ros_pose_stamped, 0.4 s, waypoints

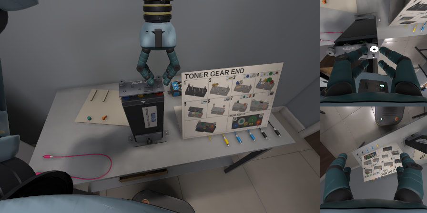R 362 -250 496, 0 0 -100, 0 100 0, 112, tips 19 -66 131, 19 66 131, -19 66 131, -19 -66 131. L 407 96 343, -25 -7 -97, 29 -96 -1, 24, tips 18 20 132, 19 -20 131, -19 -20 131, -19 20 131. Base. Camera 125 18 594, 59 15 -79, 25 -97 0
right_pose: {position: {x: 0.3619, y: -0.2499, z: 0.4956}, orientation: {x: 0.000, y: -1.000, z: 0.000, w: 0.000}}
right_gripper: {position: 0.1117}
right_thumb: {thumb_x: 0.0186, thumb_y: -0.0659, thumb_z: 0.1312}
right_index: {index_x: 0.0186, index_y: 0.0657, index_z: 0.1312}
right_middle: {middle_x: -0.0186, middle_y: 0.0657, middle_z: 0.1312}
right_ring: {ring_x: -0.0186, ring_y: -0.0657, ring_z: 0.1312}
left_pose: {position: {x: 0.4066, y: 0.0963, z: 0.3427}, orientation: {x: 0.980, y: 0.147, z: -0.131, w: 0.017}}
left_gripper: {position: 0.0236}
left_thumb: {thumb_x: 0.0183, thumb_y: 0.0202, thumb_z: 0.1315}
left_index: {index_x: 0.0186, index_y: -0.0197, index_z: 0.1310}
left_middle: {middle_x: -0.0186, middle_y: -0.0197, middle_z: 0.1306}
left_ring: {ring_x: -0.0186, ring_y: 0.0197, ring_z: 0.1309}
base: {forward: 0.0000, left: 0.0000, turn_left: 0.000}

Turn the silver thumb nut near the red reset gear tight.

right_pose: {position: {x: 0.3620, y: -0.2500, z: 0.4955}, orientation: {x: 0.000, y: -1.000, z: 0.000, w: 0.000}}
left_pose: {position: {x: 0.4072, y: 0.0948, z: 0.3420}, orientation: {x: 0.976, y: 0.171, z: -0.130, w: 0.021}}
left_gripper: {position: 0.0163}
left_thumb: {thumb_x: 0.0183, thumb_y: 0.0142, thumb_z: 0.1305}
left_index: {index_x: 0.0186, index_y: -0.0147, index_z: 0.1310}
left_middle: {middle_x: -0.0186, middle_y: -0.0157, middle_z: 0.1306}
left_ring: {ring_x: -0.0186, ring_y: 0.0147, ring_z: 0.1309}
base: {forward: 0.0002, left: 0.0000, turn_left: 0.000}
